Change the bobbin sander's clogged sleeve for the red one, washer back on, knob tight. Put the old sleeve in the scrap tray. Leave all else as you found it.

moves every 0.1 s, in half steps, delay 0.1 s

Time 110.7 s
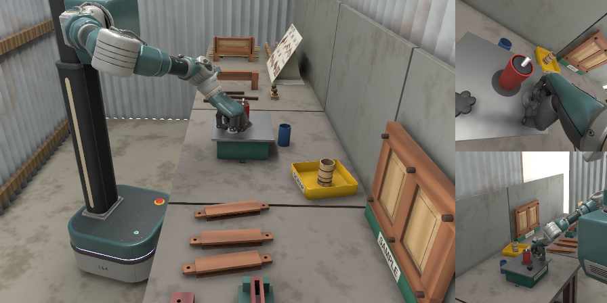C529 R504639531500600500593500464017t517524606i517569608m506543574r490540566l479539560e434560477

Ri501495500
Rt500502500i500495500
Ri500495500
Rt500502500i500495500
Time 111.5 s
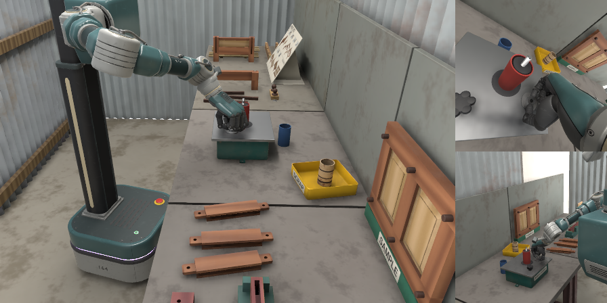C529 R504639531500600500593500464007t517530606i518561607m506543573r490540565l479539559e434560476

Rt501507498i502492497m500500497r500500497l501501497
Rm500500497r500500497
Rm500500497r500500497l500500498
Ri501491496m500500497r500500497l500500498
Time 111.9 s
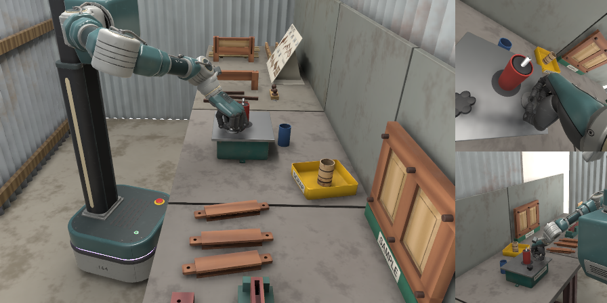C529 R504639531500600500593500464006t518531606i519561608m506543569r490540561l479540555e434560476

hold
R498496501m500500497r500501497l500501498
R498476501e496482498
R501450504e496466498
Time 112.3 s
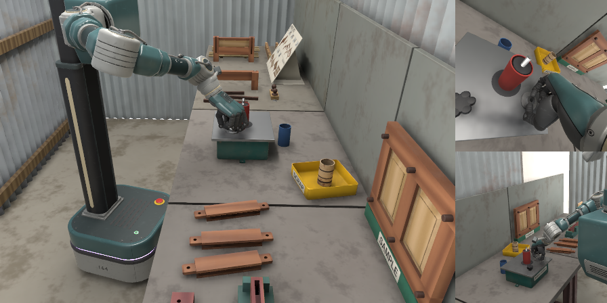C529 R504638530500600500593500464006t518531607i519561608m506544566r490540558l479540553e434559476

R504416512m500501498r500501499l500501498
R510396523
R520398540
R531412554m500501499r499501499e536452533
